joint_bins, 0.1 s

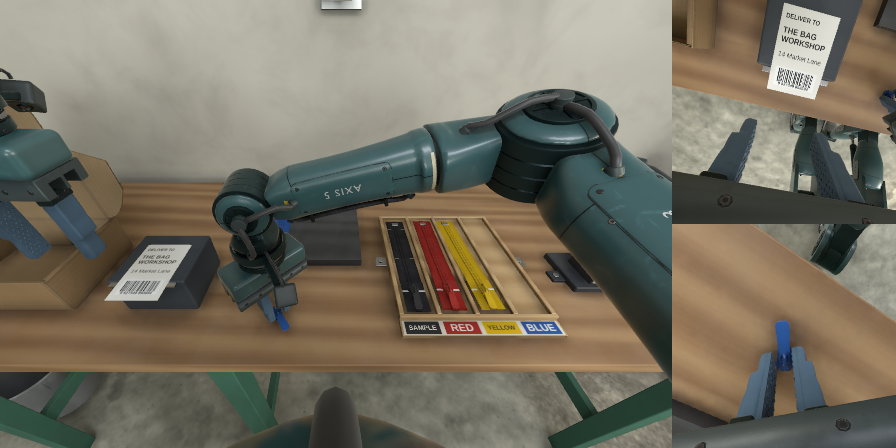R joints 103 -3 -103 93 -77 77 -132, 356 98 819, 0 -1 -100, -70 72 0, 17. L joints 125 72 -92 122 -63 110 55, 320 300 996, 0 1 -100, 0 -100 -1, 52. Torso joints 253. Base. Head 0 39. Camera 115 0 1192, 78 0 -63, 0 -100 0

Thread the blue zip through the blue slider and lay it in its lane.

130 128 129 128 131 129 127 35 126 124 127 126 126 126 128 121 128 128 128 128 128 128
